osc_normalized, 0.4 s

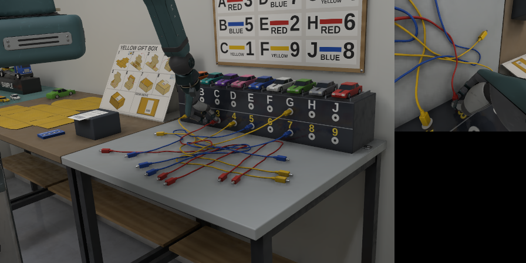R 608 318 36, 76 -19 -62, -35 68 -64, 0, tips 16 37 124, 17 57 126, 6 45 63. Base. Camera -28 -909 407, 41 87 -28, 89 -44 -7

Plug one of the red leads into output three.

[0.018, 0.024, 0.007, 0.116, -0.002, -0.166, 1.00, 0.018, 0.048, -0.041, 0.012, -0.043, -0.039, 0.000, 0.000, 0.000, 0.000, 0.000, 0.000]
